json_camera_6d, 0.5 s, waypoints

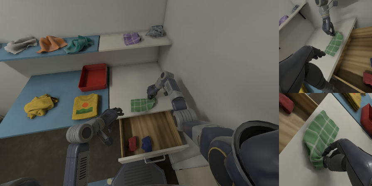R 112 36 861, 21 51 83, -97 20 12, 0, tips 14 57 118, 21 67 125, 5 39 121, -13 52 122, -28 54 109. L -132 166 610, 9 48 87, -49 78 -38, 96, tips 15 12 123, 21 -102 125, 4 -106 126, -12 -107 121, -28 -103 103. Base. Head -10 52. Camera 1491, -1 -61 -79
{"right": {"position": [0.112, 0.036, 0.861], "rotation": [0.110, 0.834, -0.540, -0.972, 0.204, 0.118], "gripper": 0.000, "thumb": [0.014, 0.057, 0.118], "index": [0.021, 0.067, 0.125], "middle": [0.005, 0.039, 0.121], "ring": [-0.013, 0.052, 0.122], "little": [-0.028, 0.054, 0.109]}, "left": {"position": [-0.132, 0.166, 0.610], "rotation": [0.868, 0.390, -0.308, -0.488, 0.784, -0.383], "gripper": 0.096, "thumb": [0.015, 0.012, 0.123], "index": [0.021, -0.102, 0.125], "middle": [0.004, -0.106, 0.126], "ring": [-0.012, -0.107, 0.121], "little": [-0.028, -0.103, 0.103]}, "base": [0.000, 0.000, 0.000], "head": [-0.174, 0.906]}

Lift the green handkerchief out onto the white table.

{"right": {"position": [0.112, 0.036, 0.861], "rotation": [0.110, 0.834, -0.540, -0.972, 0.204, 0.118], "gripper": 0.035, "thumb": [0.016, 0.019, 0.124], "index": [0.021, 0.073, 0.126], "middle": [0.003, 0.073, 0.127], "ring": [-0.012, 0.070, 0.122], "little": [-0.028, 0.072, 0.110]}, "left": {"position": [-0.132, 0.166, 0.610], "rotation": [0.868, 0.390, -0.308, -0.488, 0.784, -0.383], "gripper": 0.060, "thumb": [0.015, -0.013, 0.124], "index": [0.021, -0.084, 0.125], "middle": [0.004, -0.084, 0.125], "ring": [-0.012, -0.085, 0.121], "little": [-0.027, -0.084, 0.109]}, "base": [0.000, 0.000, 0.000], "head": [-0.174, 0.906]}
